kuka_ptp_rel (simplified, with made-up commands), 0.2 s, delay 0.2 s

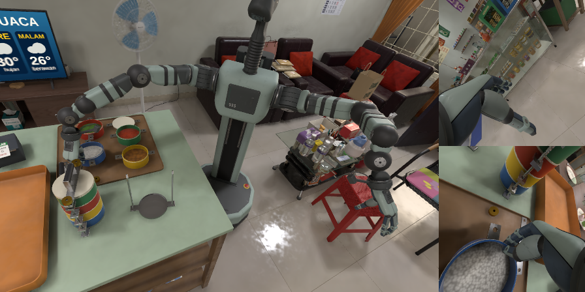R joints 108 43 0 41 0 -52 -51, 535 -562 62, -35 -5 -94, 93 14 -35, 0, tips 13 34 104, 19 44 105, 6 46 105, -8 34 50. L joints 129 64 61 79 75 17 -41, 541 517 227, 5 3 -100, -76 -65 -5, 81, tips 13 10 103, 18 -89 104, 3 -89 105, -11 -90 102. Torso joints 677. Base. Camera 1041 44 810, -74 -8 -67, -24 96 15

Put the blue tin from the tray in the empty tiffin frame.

R: PTP_REL {A1 0.55, A2 -0.03, A3 -0.30, A4 0.72, A5 0.12, A6 0.33, A7 -0.06}
R: SET_middle({middle_x -0.5, middle_y -1.0, middle_z -1.1})
R: SET_ring({ring_x 0.0, ring_y 0.8, ring_z -1.6})
L: PTP_REL {A1 0.03, A2 0.07, A3 0.00, A4 0.03, A5 0.00, A6 0.01, A7 -0.03}
